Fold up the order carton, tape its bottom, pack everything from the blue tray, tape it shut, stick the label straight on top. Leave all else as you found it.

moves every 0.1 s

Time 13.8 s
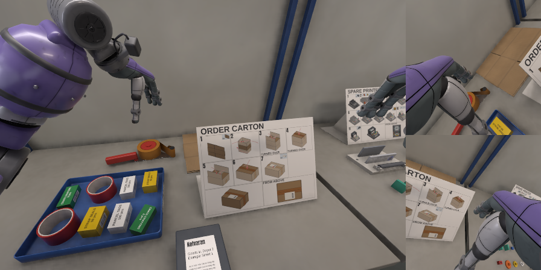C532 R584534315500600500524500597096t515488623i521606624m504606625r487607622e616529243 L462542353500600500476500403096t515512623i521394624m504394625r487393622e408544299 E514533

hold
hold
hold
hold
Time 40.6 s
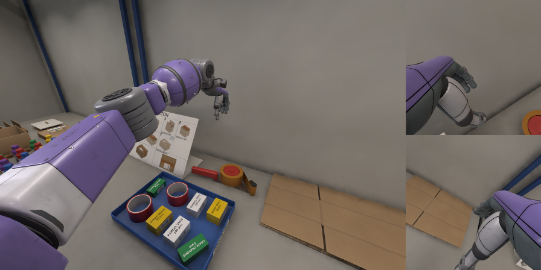C525 R609536278500600500557500582096t515488623i521606624m504606625r487607622e612532200 L519552414508599511445514418050t515486624i521420626m504421626r488420622e460525329 E535526

B507465506
B506466506
B506467506
B506469505
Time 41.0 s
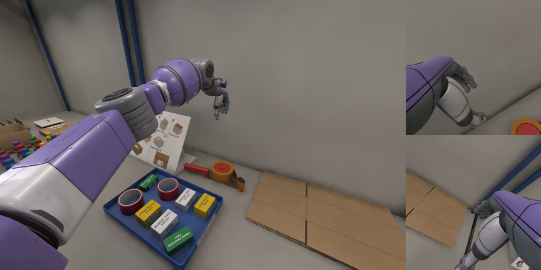C525 R609536278500600500557500582096t515488623i521606624m504606625r487607622e612532200 L519552414508599511445514418050t515486624i521420626m504421626r488420622e461525329 E535526

B505471505
B505473505
B505474505
B505476504
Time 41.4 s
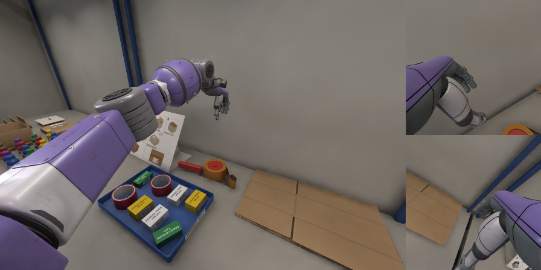C525 R609536278500600500557500582096t515488623i521606624m504606625r487607622e613532200 L519552414508599511445514418050t515486624i521420626m504421626r488420622e461525329 E535526

B504478504
B503480503
B503483503
B503485503
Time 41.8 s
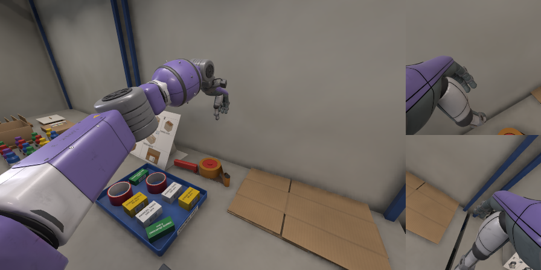C525 R609536278500600500557500582096t515488623i521606624m504606625r487607622e613532200 L519552414508599511445514418050t515486624i521420626m504421626r488420622e461525329 E535526

B503487502
B502489502
B501491501
B501494501
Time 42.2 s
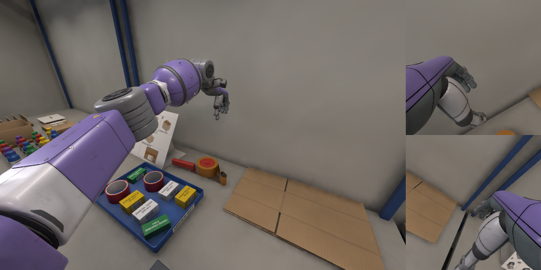C525 R609536278500600500557500582096t515488623i521606624m504606625r487607622e613532200 L519552414508599511445514418050t515486624i521420626m504421626r488420622e462525328 E535526

B501497501
hold
hold
hold
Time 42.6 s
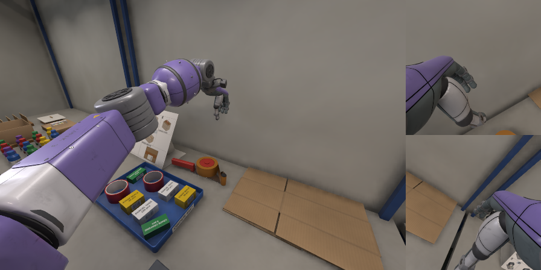C525 R609536278500600500557500582096t515488623i521606624m504606625r487607622e614532200 L519552414508599511445514418050t515486624i521420626m504421626r488420622e462525328 E535526

hold
hold
L500500500
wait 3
E496501
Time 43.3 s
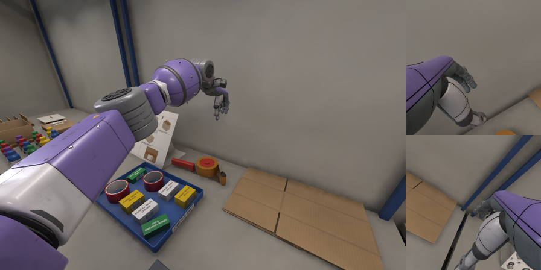C525 R609536278500600500557500582096t515488623i521606624m504606625r487607622e614532200 L519552414508599511445514418050t515486624i521420626m504421626r488420622e462525328 E535526

E477510
E446523
E415536
E396544
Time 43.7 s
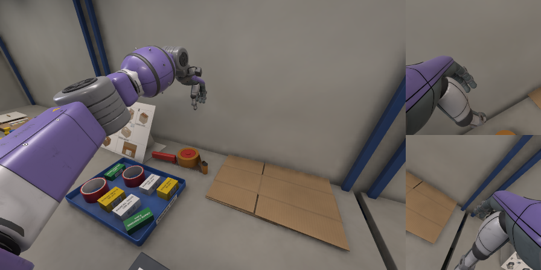C529 R599535297500600500542500591096t515488623i521606624m504606625r487607622e617530221 L486550415506599513460514409050t515486624i521420626m504421626r488420622e445523320 E524530

E398544
E419535
hold
hold
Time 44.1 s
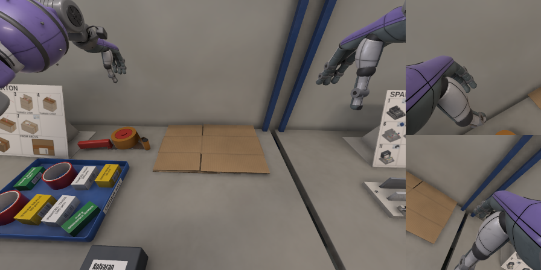C538 R567531330500600500506500600096t515488623i521606624m504606625r487607622e612527266 L419547399501599514496514401050t515486624i521420626m504421626r488420622e415520296 E503539

hold
hold
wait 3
Lt502499500i500498500
Lt523489500i501489500m500491501r500498500
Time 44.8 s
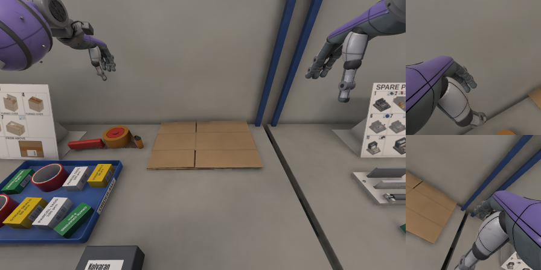C539 R564531332500600500504500600096t515488623i521606624m504606625r487607622e611527268 L415547397500599514498514401050t515486624i521420626m504421626r488420622e413519294 E502540

Lt546466490i502466493m500475503r499485501
Lt550445473i505447479m500445490r497463495
Lt526434458i505452472m500442478r496448482
Lt494442459i503474481m501459476r496456478
